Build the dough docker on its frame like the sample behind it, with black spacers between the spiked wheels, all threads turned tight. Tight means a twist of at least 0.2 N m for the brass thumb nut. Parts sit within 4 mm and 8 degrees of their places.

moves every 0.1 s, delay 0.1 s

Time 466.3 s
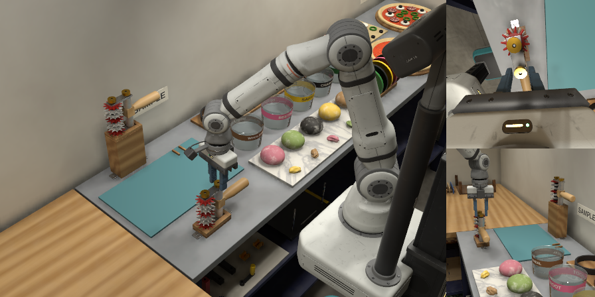C538 R498759537500600500426500568033e572645531

R501500501500441500500
R500500500500441500500
R499500500500441500500
R500500500499441501500
R500500500499441500500
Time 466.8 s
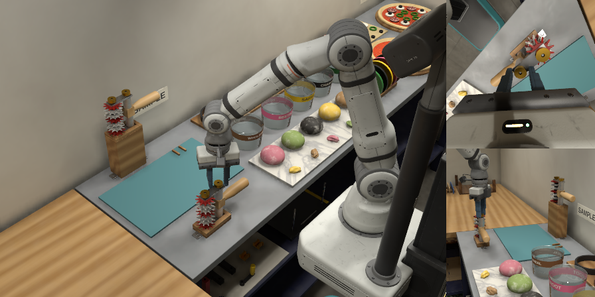C538 R498759537500600500404500471033e572645531

R500499500500441500500
R500500500500448501483
R501500500500487501500
R501500500500530500500
R500500500500554499500
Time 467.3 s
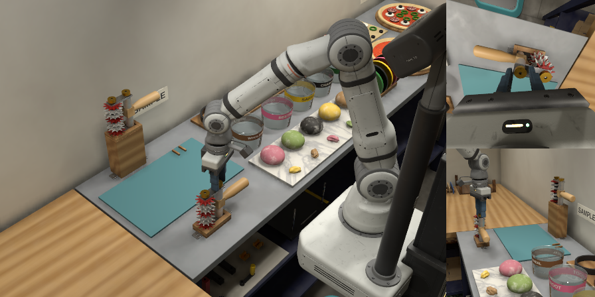C538 R498759537499600500455500411032e573645531

R500500500500559499500
R500500500500559500500
R500500500501559500500
R500500500501559499500
R500500500500559499500
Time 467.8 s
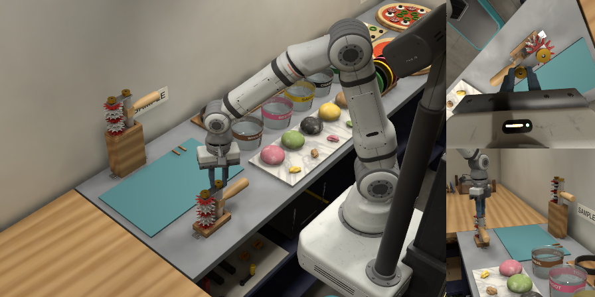C538 R498759537499600500402499479024e573645531

R500500500500559500500
R500500500500559500500
R500500500500559499500
R500500500500559499500
R500500500500559500500
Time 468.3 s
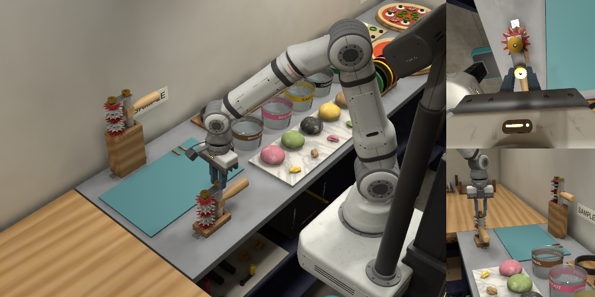C538 R498759537499600500432500573024e572645531

R500500500500559500500
R500500500500559500500
R500500500500559500500
R500500500500559499500
R500500500500560499500
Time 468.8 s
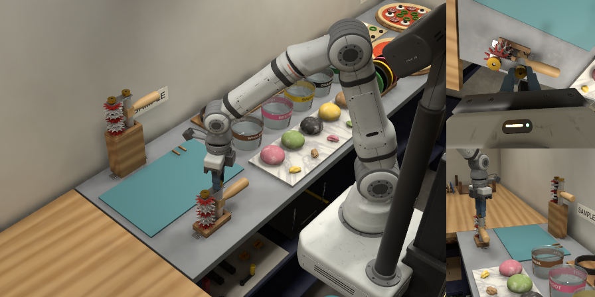C538 R498759537499600500529500596023e572645531

R500500500500560499500
R500500500501559500500
R500500500501559499500
R500500500500559499500
R500500500500559500500
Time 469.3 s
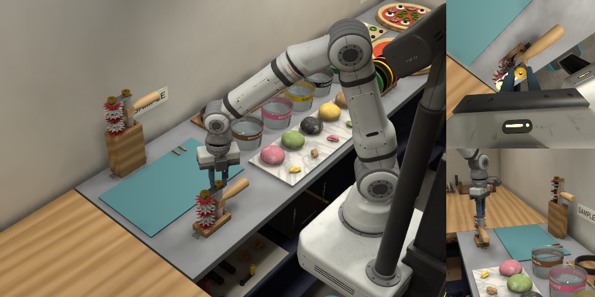C538 R498759537500600500599500513023e572645531

R500500499500559500500
R500500499500559500500
R500500500500559500500
R500500500500559500500
R500500500500555500500
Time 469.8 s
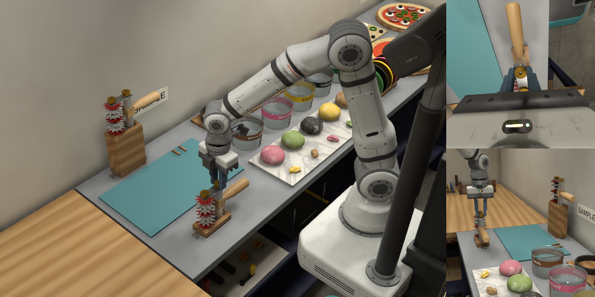C538 R498759537500600500569500428023e572645531

R500500500500536500500
R500500500500515500500
hold
hold
R500500500499477500510
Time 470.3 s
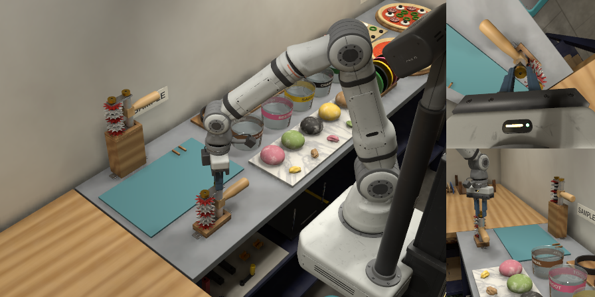C538 R498759537500600500513500401023e572645531

R500500500499454500500
R500500500500442500500
R500500500500441500500
R500500500499441500500
R500500500499441500500
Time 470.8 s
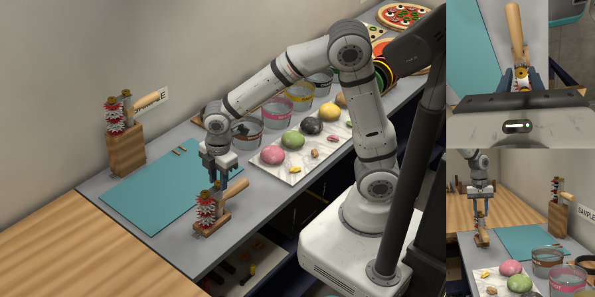C538 R498759537500600500575500434033e572645531

R500500500499441501500
R500499500500441501500
R500499500500441500500
R500500500500441500500
R500500500500441500500
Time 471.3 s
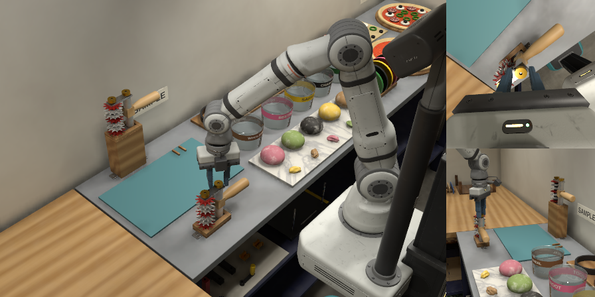C538 R498759537500600500595500531033e572645531

R501500500500441500500
R501500500500441500500
R500500500499441500500
R500500500499441500500
R500500500500441500500
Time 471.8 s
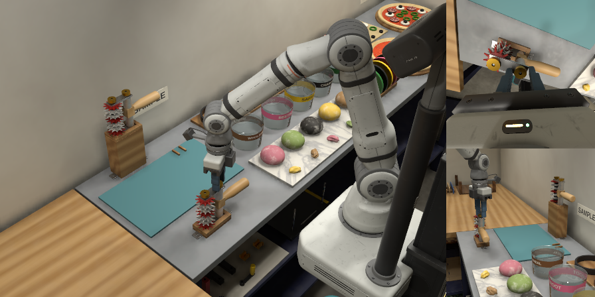C538 R498759537500600500521500598033e572645531

R500500500500441501500
R500500500500441501500
R500499500500441500500
R500499500500441500500
R500500500500441500500
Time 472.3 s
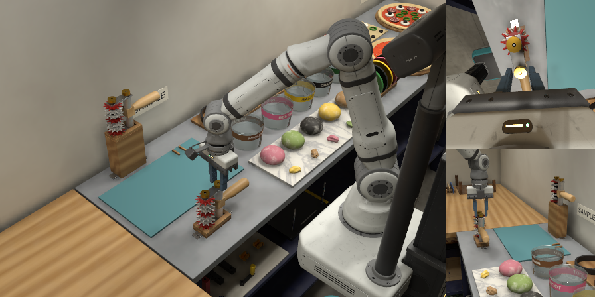C538 R498759538500600500427500568033e572645531

R500500500500441500500
R500500500500441500500
R500500500499441500500
R500500500499441500500
R500500500499441501500
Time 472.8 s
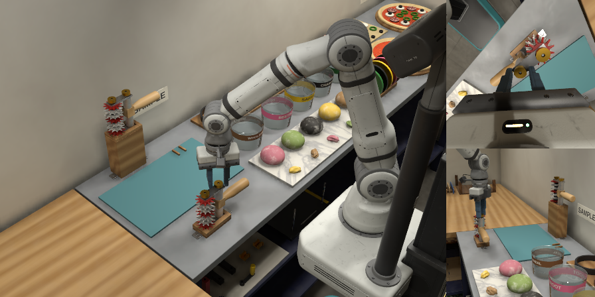C538 R498759537500600500404500471033e572645531

R500500500500441501500
R501499500500448501483
R500499500500486500500
R500500500500528500500
R500500500500552500500
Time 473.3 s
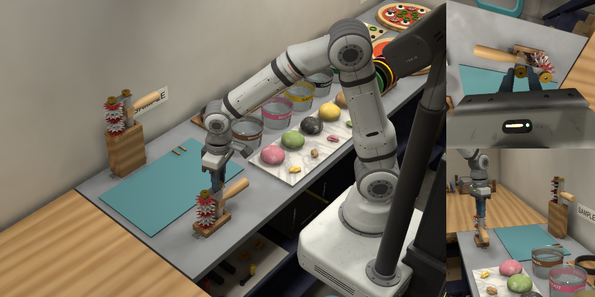C538 R498759537500600500459500409027e572645531

R500501500500558500500
R500501500500558499491
R500501500500558499500
R500501500500557499500
R500501500500557499500
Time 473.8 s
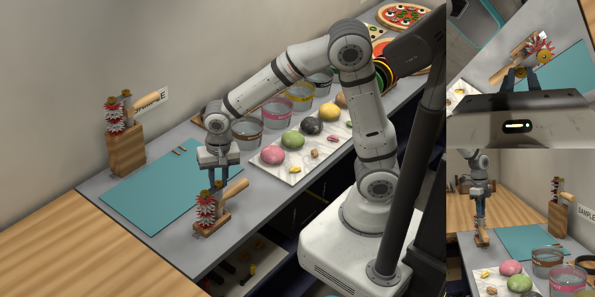C538 R498759537500600500401499486024e572645531

R500501500500557499500
R500501500500558499500
R500501500500558499500
R500501500500558499500
R500501500500557499500
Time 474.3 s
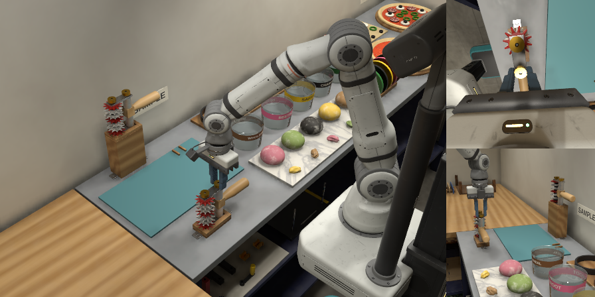C538 R498759537499600500428500570024e572645531

R500501500500557499500
R500501500500557500500
R500501500500558500500
R500501500500558500500
R500501500500558499500
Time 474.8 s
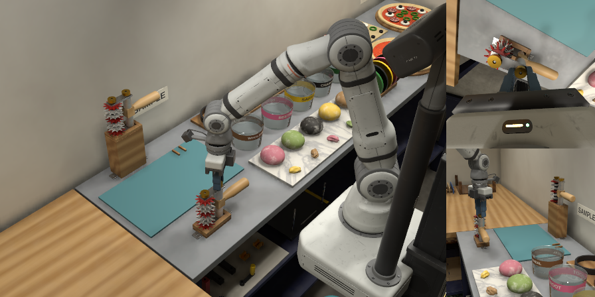C538 R498759537499600500531500595024e572645531

R500501500500557499500
R500501500500557499500
R500501500501558500500
R500501500501554500500
R500501500500535500500
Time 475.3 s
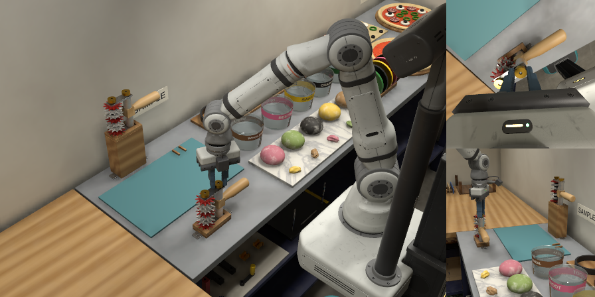C538 R498759537500600500597500524024e572645531

hold
R500501500500503500500
hold
hold
R500501500500511499500
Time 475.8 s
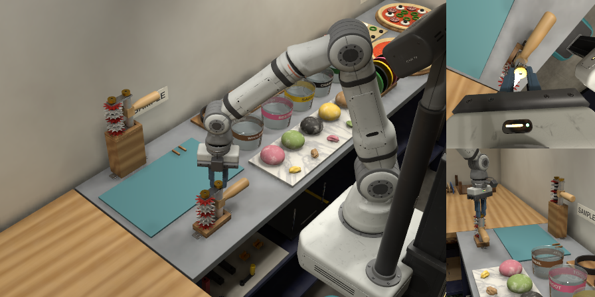C538 R498759537499600500600501492024e572645531

R500501500500522499500
R500501500500528500500
R500500500500529500500
R500500500500530500500
R500500500500530500500
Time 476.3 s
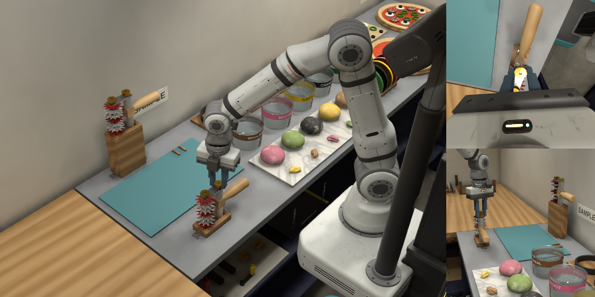C538 R498759537500600500593500463024e572645531

R500500500500529500500
R500500500500529500500
R500500500500530500500
R500500500500499500500
hold
